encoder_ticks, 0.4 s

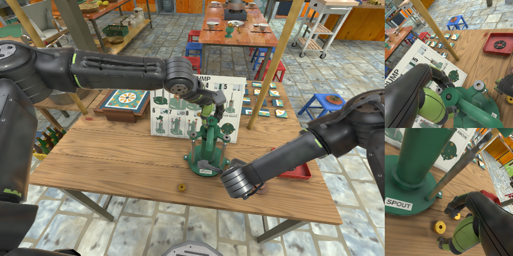R joints 94 16 -134 120 -139 80 -38, 396 -98 43, 0 -1 -100, 94 -34 0, 47, tips 15 16 124, 24 77 125, 6 78 125, -10 41 66, -22 39 60. L joints 104 30 -103 105 77 -50 49, 487 -1 246, -7 -8 -99, -81 58 1, 31, tips 14 -22 124, 24 -67 125, 7 -69 125, -10 -43 56, -22 -42 51. Torso joints 443. Base. Camera 104 11 630, 67 9 -74, 14 -99 0
3113,2229,524,3413,463,2954,1615,47,15,16,124,24,77,125,6,78,125,-10,41,66,-22,39,60,3226,2384,877,3242,2926,1474,2609,31,14,-22,124,24,-67,125,7,-69,125,-10,-43,56,-22,-42,51,443,0,0,2048

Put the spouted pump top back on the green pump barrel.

3113,2229,524,3413,462,2954,1615,47,15,16,124,24,77,125,6,78,126,-10,41,66,-21,39,60,3221,2386,875,3246,2916,1479,2609,16,19,-58,110,21,-51,120,6,-51,118,-10,-44,55,-21,-41,51,443,0,0,2048
